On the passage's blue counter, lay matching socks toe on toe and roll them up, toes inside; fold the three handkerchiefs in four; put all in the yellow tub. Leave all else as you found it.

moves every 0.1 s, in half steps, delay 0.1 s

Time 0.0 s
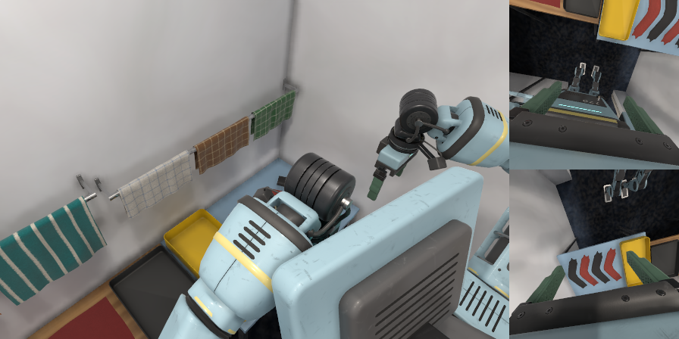C544 R583642384500600501427501432110e650612356 L521631321500600500573500568110e476607267

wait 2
R499502503501502502500
R499502504499506504500
R498504507499512504500
R497504510498516507500
R496506512499518511500
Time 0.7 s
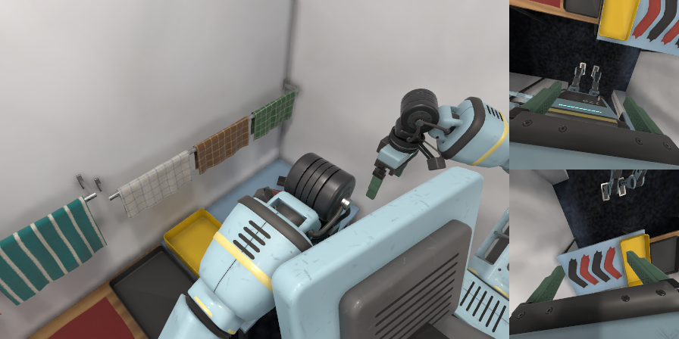C544 R582643385498600501424499435110e651612356 L521631321500600500573500568110e476607267

R494508515498524513500
R493510517496528514500
R490510520495532516500
R489510523494536519500
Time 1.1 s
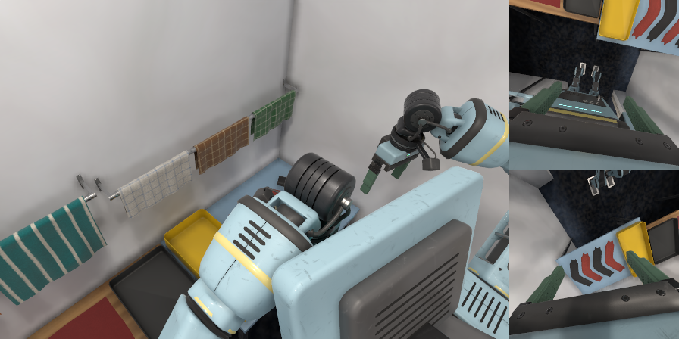C544 R581644388490600500416492447110e653614357 L521631321500600500573500568110e476607267

R489510525493540522500
R489512529491542522500
R488514532489546523500
R486514534485548524500
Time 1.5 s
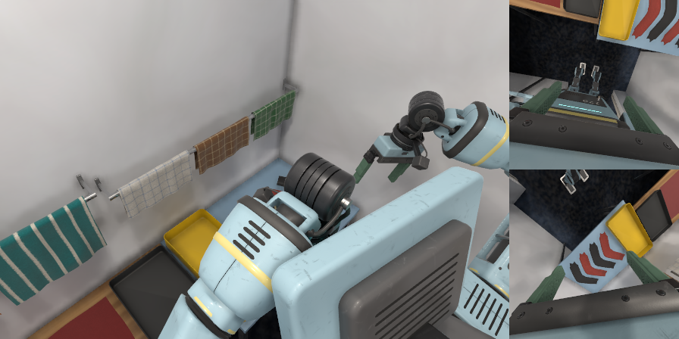C544 R579647394474596500406474476110e657619358 L521631321500600500573500568110e476607267

R486512534482550527500
R485512537480554528500e521536512
R484512539476556529500
R483514544472556531500
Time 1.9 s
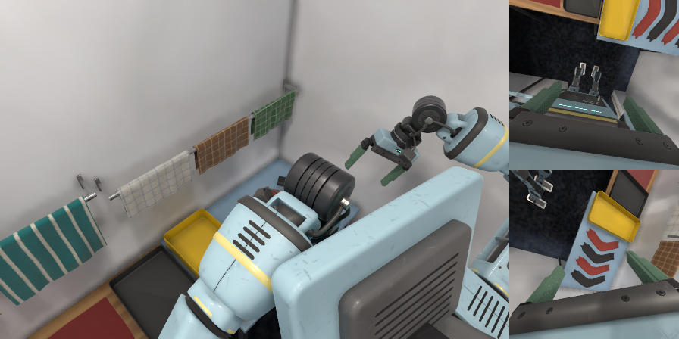C544 R576650401455589501412456516110e661625360 L521631321500600500573500569110e476607267

R481514544469558532500
R479514545465558533500e517544513
R480514547461556534500e516548516
R483514548459556535500e512546517
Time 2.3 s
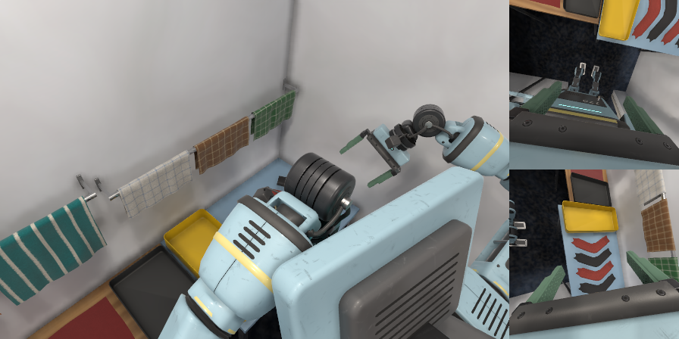C544 R572652411436577505440447560110e665633363 L521631321500600500573500568110e476607267

R481512549455556536500e513544513
R480516547451554536500e510546516
R478518548447552537500e506546517
R478516548446550540500e503544516
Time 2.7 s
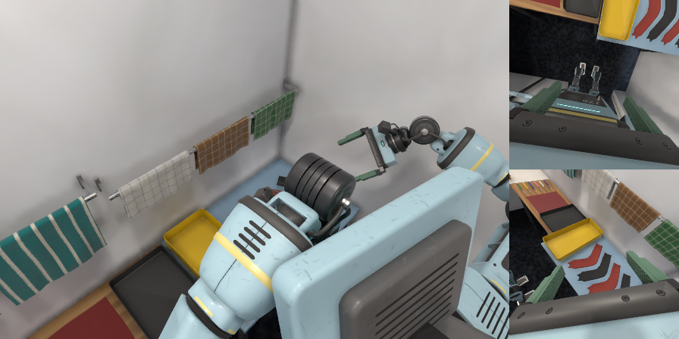C544 R568655420422562510479459589110e667643366 L521631321500600500573500568110e476607267

R477518546444548540500e501546516
R477516546442544541500e499546517
R477518544441540539500e494542519
R476522542439538540500e493542517
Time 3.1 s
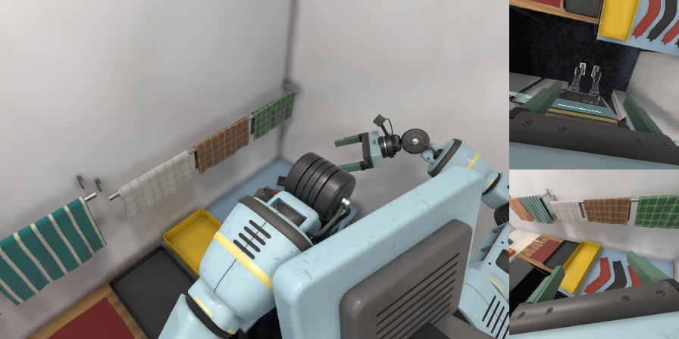C544 R563659431411541519524506597110e667653370 L521631321500600500573500568110e476607267

R474522541440536541500e491544518
R474518536440532541500e487540519
R474520534440528541500e489538517
R473524532442526541500e484536516
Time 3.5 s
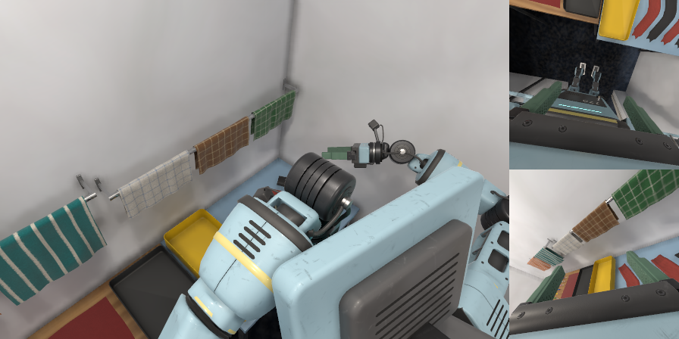C544 R558663440407524528537555575110e665662374 L521631321500600500573500568110e476607267

R472520531444524540500
R473522526443522538500
R474520522445518538500
R473520520448516539500e482528515
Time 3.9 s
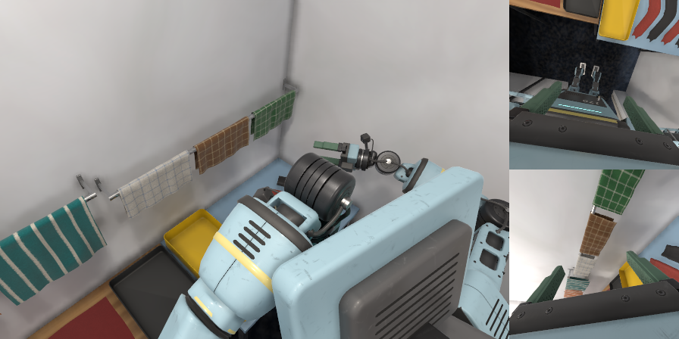C544 R552668447408510537525589537110e662670377 L521631321500600500573500569110e476607267

R472520518452514538500
R474518515455512534500
R475520513457510534500
R476516510460510532500
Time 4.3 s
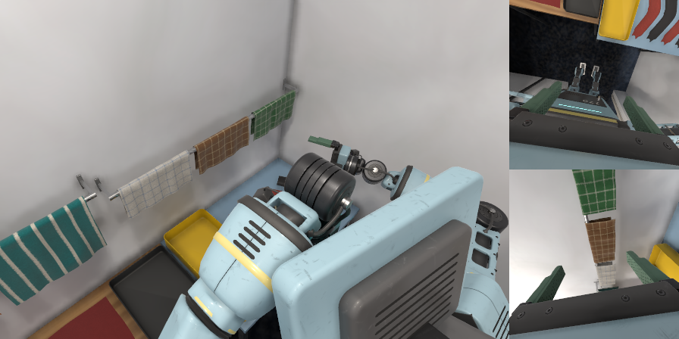C544 R546672450410500545500600500110e657676381 L521631321500600500573500569110e476607267

R477518508462508530500
R477514506465506529500e480514511
R478514503469504525500
R480508503472504524500
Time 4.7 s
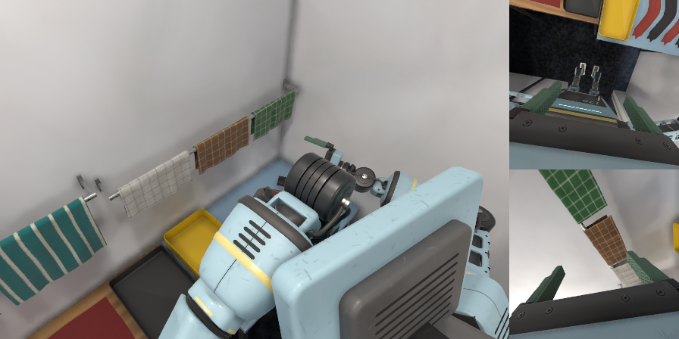C544 R541676452414494551477593472110e653680383 L521631321500600500573500568110e476607267

R484514503475504521500
R485510501479502518500e487508506
R488508502482502515500e488498508
R490504501486502513500e489502506
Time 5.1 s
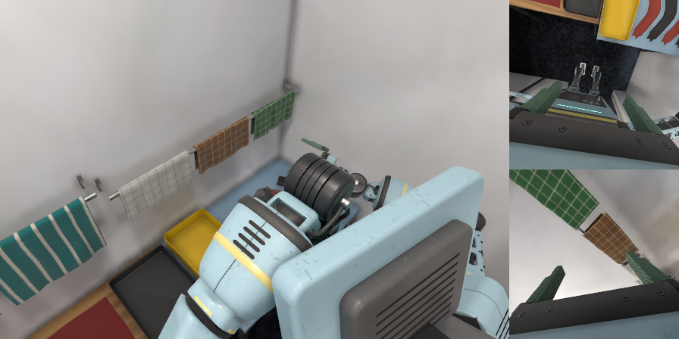C544 R537678453416490554462581456110e650683385 L521631321500600500573500568110e475607267

R491506499487502511500e489504506
R494502500491502510500e494504502
R496504499
R498500501499500503500
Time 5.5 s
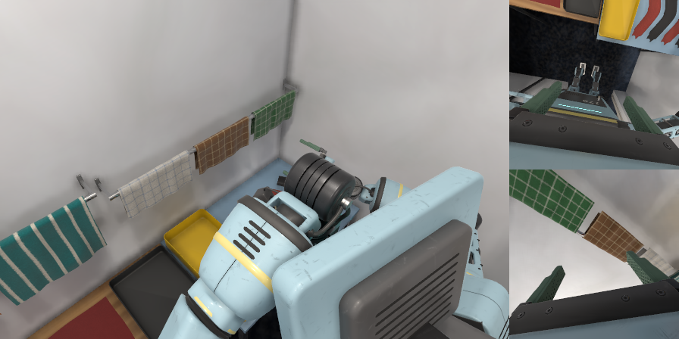C544 R535679453418488556455574450110e648684386 L521631321500600500573500568110e475607267

hold
hold
hold
hold
R496502499495500504500
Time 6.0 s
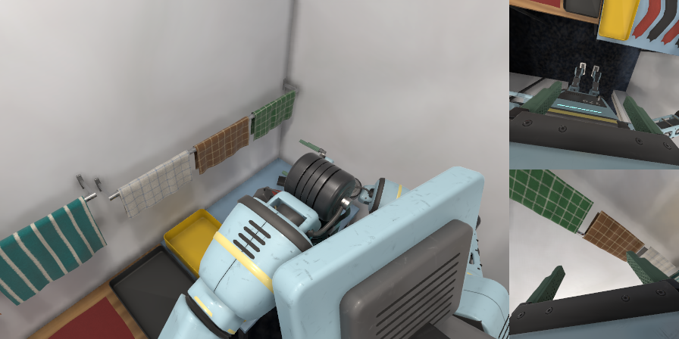C544 R535679453418487556453572449110e647684386 L521631321500600500573500568110e475607267

R489506499488502508500
R481510500478502516500
R472516499470504525500
R466526499462506530500
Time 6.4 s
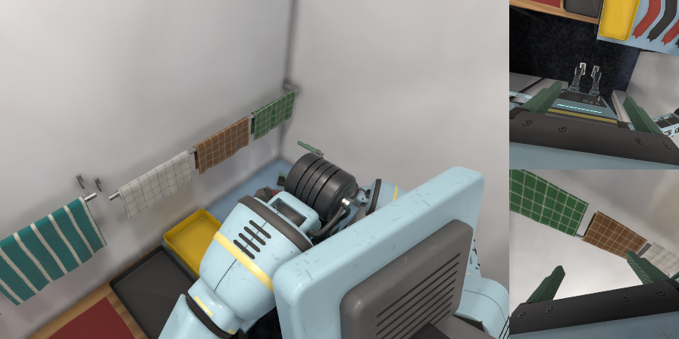C544 R532680453420487558449564443110e645686386 L521631321500600500573500569110e475607267

R461536496450506534500e460528512
R454544495441508539500e454526514
R447560488435512539500
R440578478427514540500
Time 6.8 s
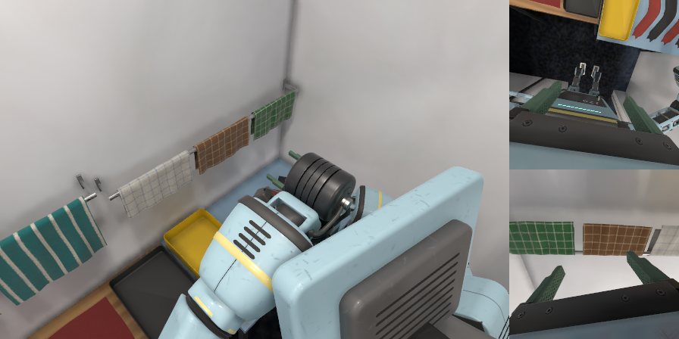C544 R523689452426491567432519429110e637692389 L521631321500600500573500569110e476607267

R435592465420514538500e432546504
R431608447414516533500e427542502
R427618428410518526500e421542497
R425626403408520521500e416544490
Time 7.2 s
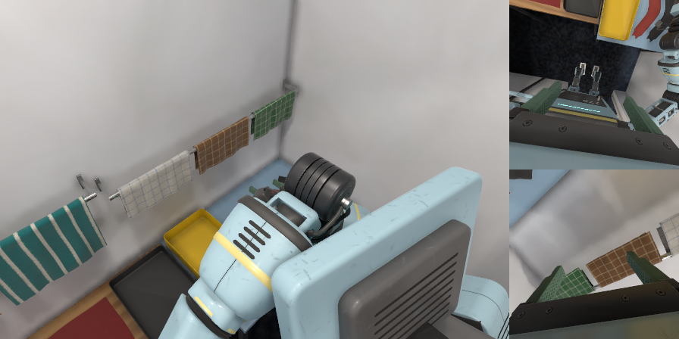C544 R508710444434516573428459444110e623702390 L521631321500600500573500569110e476607267

R429630378407520513500e415542485
R436624355408520504500e415540480
R445614333411518494500e416536476
R457600316417516486500e416532471
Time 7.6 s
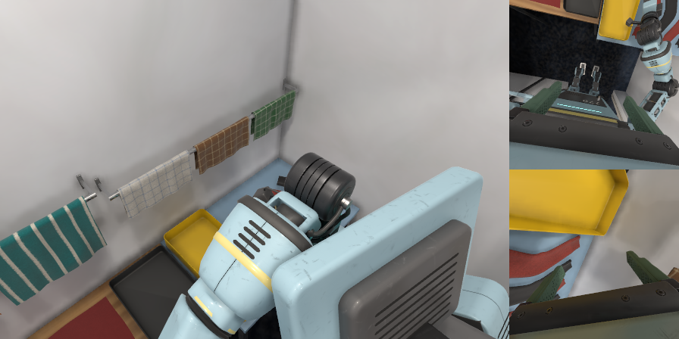C544 R495734421440552561428431488110e605711387 L521631321500600500573500568110e476607267

R471582309423512478500e421528468
R486564308430508473500e425524464
R498544315439506470500e431520464
R511526327449502467500e437516462
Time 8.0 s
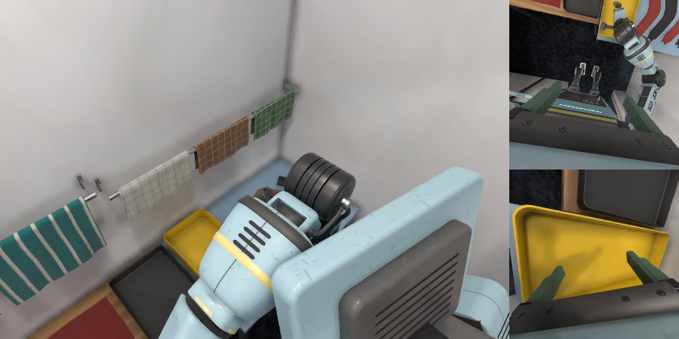C544 R488752381455585525421448532110e588718380 L521631321500600500573500568110e476607267

R519512346457500466500e444514464
R523504363464498470500e451510468
R525498388472496474500e461508471
R523490412478496478500e469506477
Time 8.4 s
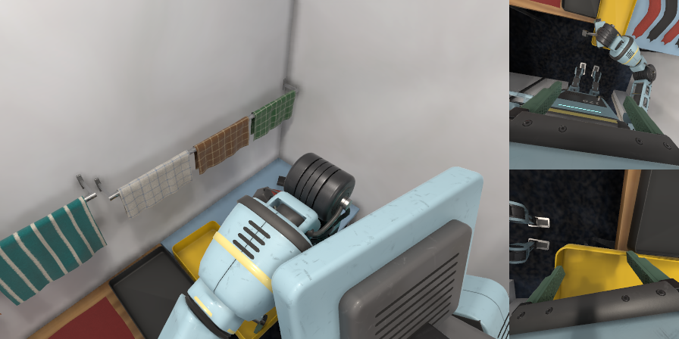C544 R492756344479597492412485545110e575721372 L520631321500600500573500569110e475607267

R519492437483496482500e475504481
R514494459489496487500e483502487
R506496481
R503498495
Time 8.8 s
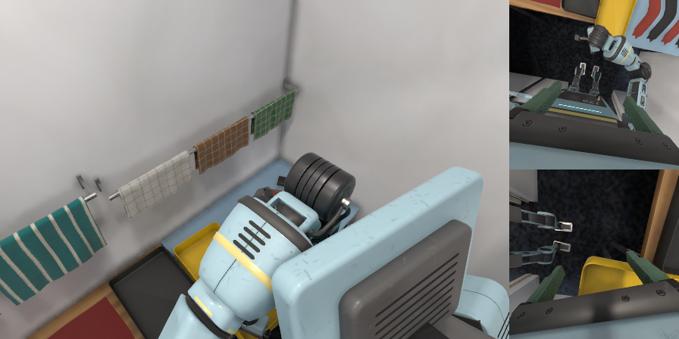C544 R495754331491598481410500543110e570722368 L521631321500600500573500568110e476607267

hold
hold
hold
R523500513500508500488
R546500524500518500476
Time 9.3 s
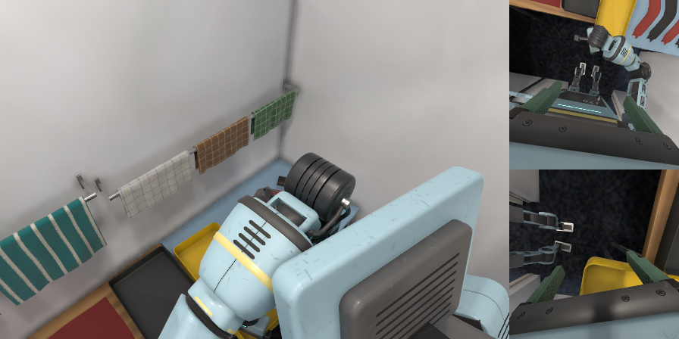C544 R495754331491598481410500543110e570722368 L521631321500600500573500568110e476607267

R555502530500522500500
R552502529500522500481
R547502526500520500500
R544502523500520500488
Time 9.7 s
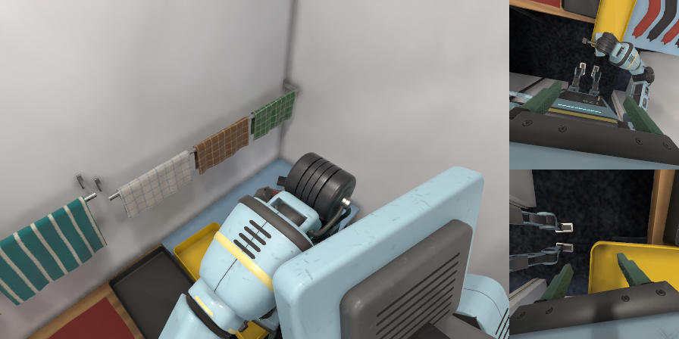C544 R506754337488598483417500556074e581725371 L521631321500600500573500568110e476607267

R537502521499520498500
R532502519499522498488e535500511
R522500516502522499500
R517502511502520499500
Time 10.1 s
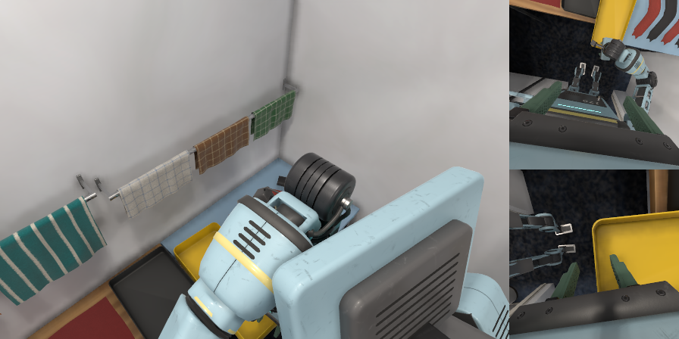C544 R513755341486598484425500567055e591726374 L521631321500600500573500569110e475607267

R511504507500512500500
R508508504
R505512503
R503518503
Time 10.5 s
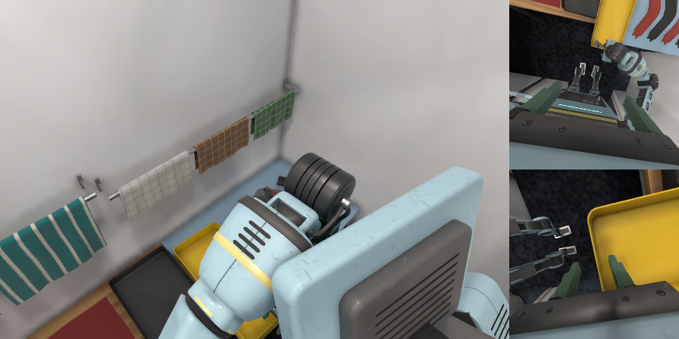C544 R517755343484598486434500575050e595726374 L521631321500600500573500569110e476607267

R503524503
R504528501
R504530501
R503532501
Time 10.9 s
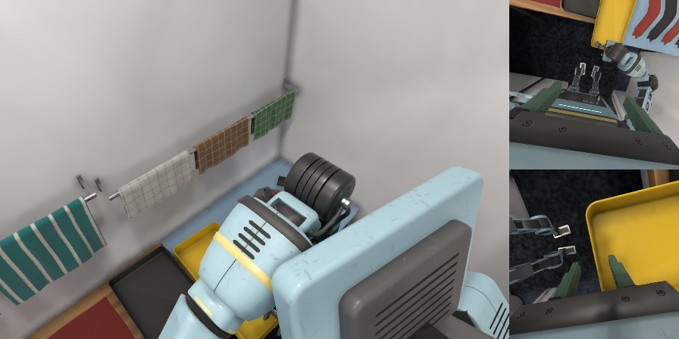C544 R518760344484598486434500575050e597728373 L521631321500600500573500569110e476607267

R501534502
R500534500
R500520500
R500508500
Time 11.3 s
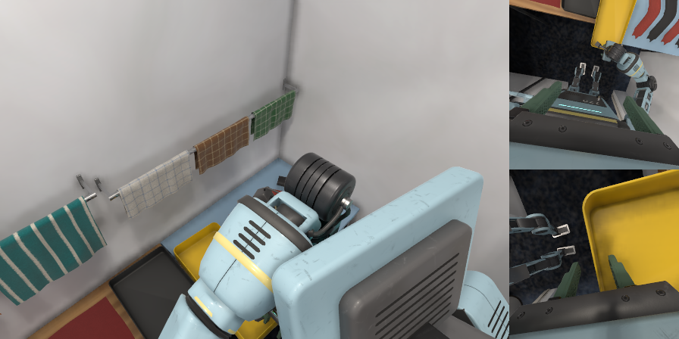C544 R518768344484598486434500575050e599730372 L521631321500600500573500568110e476607267

hold
hold
R500500500500500500493
hold
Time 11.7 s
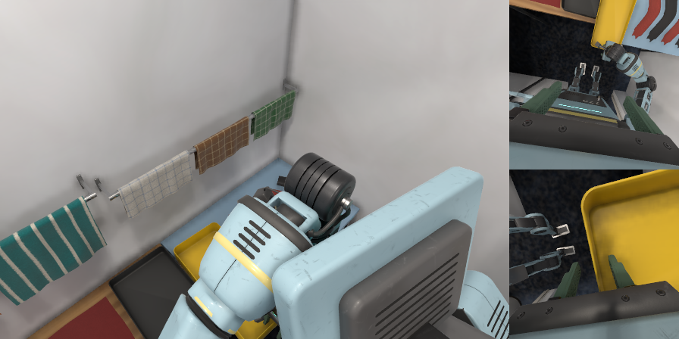C544 R518769344484598486434500575050e599730371 L521631321500600500573500568110e476607267

R500500500500500500493
hold
R500500500500500500493
hold
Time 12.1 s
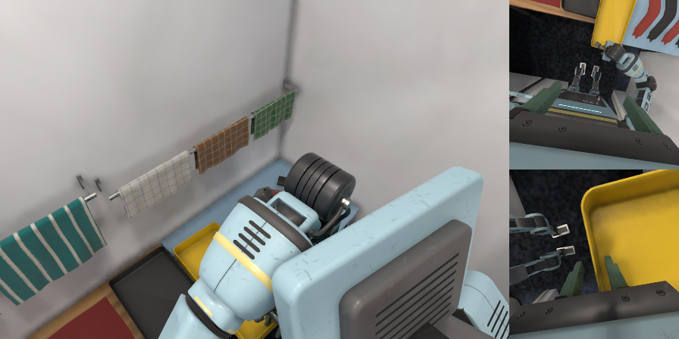C544 R518769344484598486434500575037e599730371 L521631321500600500573500568110e476607267

R500500500500500500494
hold
R500500500500500500493
hold
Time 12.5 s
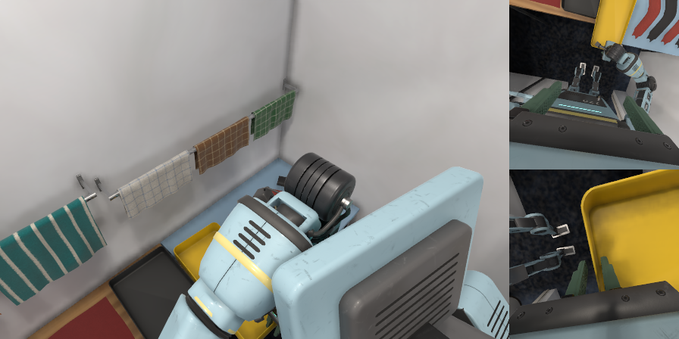C544 R518769344484598486434500575024e599730371 L521631321500600500573500568110e476607267

R500500500500500500495
hold
R500500500500500500495
hold
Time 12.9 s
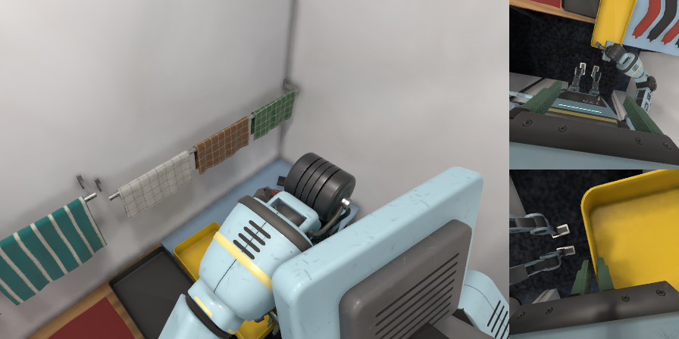C544 R518769344484598486434500575012e599730371 L521631321500600500573500568110e476607267

R502500499500500500497
hold
hold
hold
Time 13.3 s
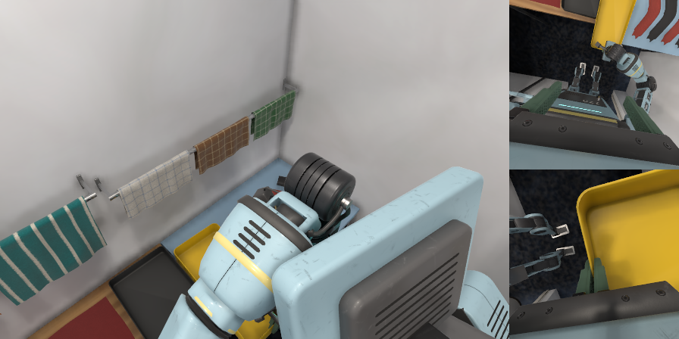C544 R518769344484598487434499575003e600730371 L521631321500600500573500568110e476607267

hold
R498500501
R498500501497496499500
R497500503
R497500505
R497500510499496498500
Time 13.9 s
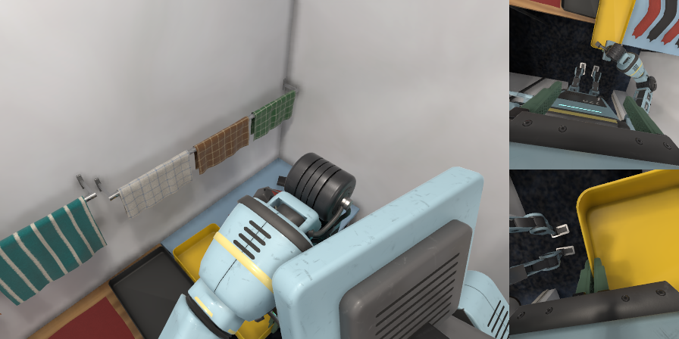C544 R518769345484598487433499574003e599730371 L521631321500600500573500568110e476607267

R498500511
R496500514499496498500
R495500516
R494500519
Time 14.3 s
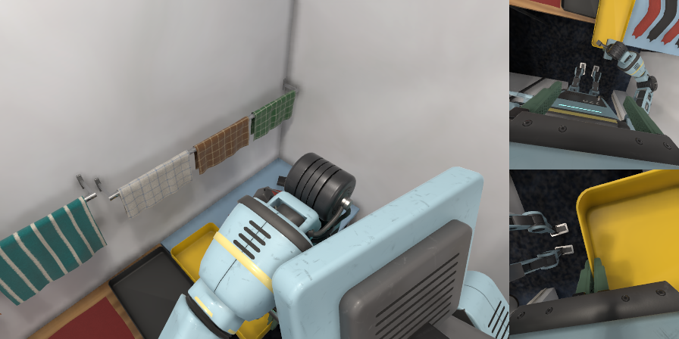C544 R517769347485598486432499573003e599729372 L521631321500600500573500568110e476607267

R494500521497496499500
R493500523
R492500526
R492500526499498498500
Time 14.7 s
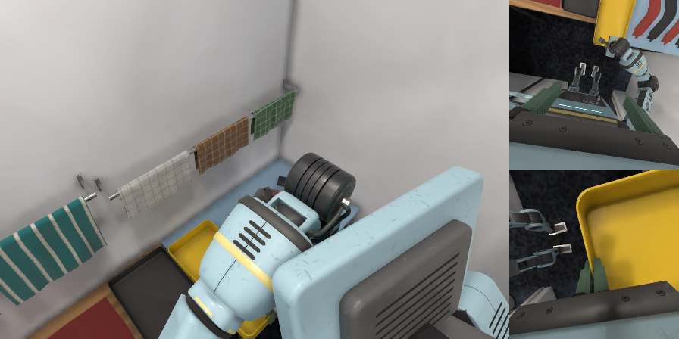C544 R515768352485598486430499572003e599728373 L521631321500600500573500568110e476607267

R491500529e494486513
R491500530497498499500
R491500535
R491500535499500498500
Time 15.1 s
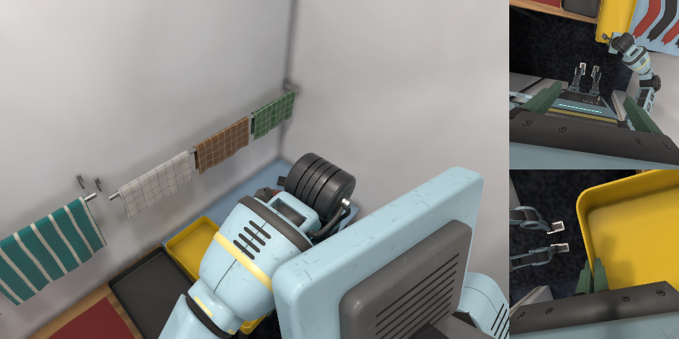C544 R513768358485598486429499570003e598725376 L521631321500600500573500569110e476607267

R491500535499500498500
R493500522
hold
R500500500499500498500
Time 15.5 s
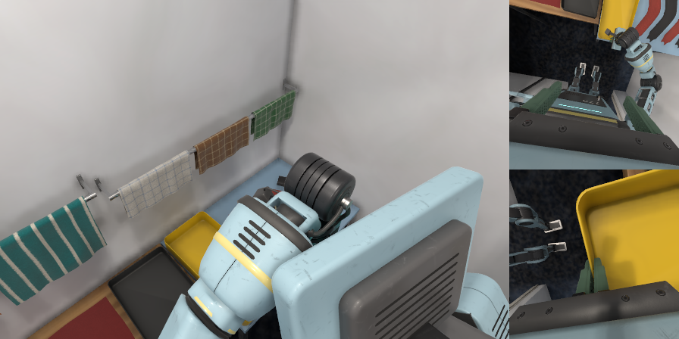C544 R512768364485598486428499570003e597724377 L521631321500600500573500568110e476607267

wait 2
R497500505
R495500510
R496500512
R496500508499500498520
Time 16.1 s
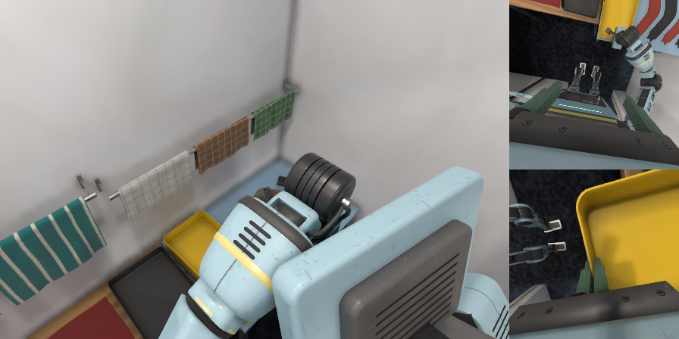C544 R511768365485598485428499570003e596724377 L521631321500600500573500568110e476607267

hold
R500500500
hold
R500500500500502500522
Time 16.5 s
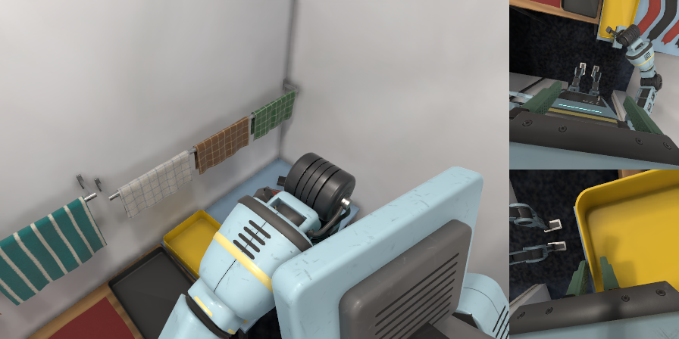C544 R511768366485598485428500570023e595723377 L521631321500600500573500568110e476607267

hold
R500500500500500500500
hold
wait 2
R500480500
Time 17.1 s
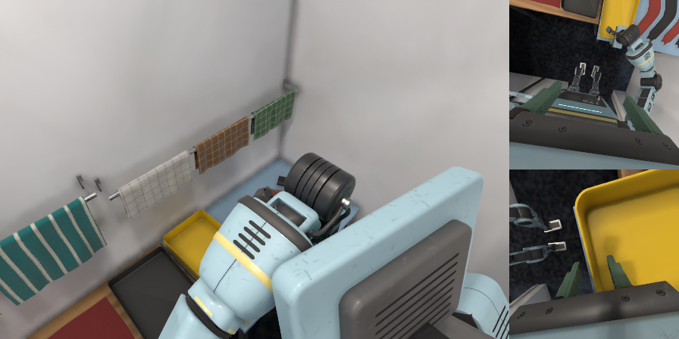C544 R511768366485598485429500570045e595723377 L521631321500600500573500568110e476607267

R500458500
R500450500
R499454498
R499458498
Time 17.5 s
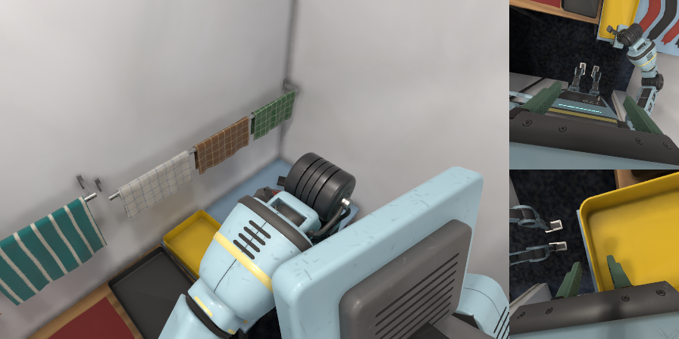C544 R511762366485598485429500570045e595721378 L521631321500600500573500568110e476607267

R499464496
R499472496
R497476497
R497484492499494498500
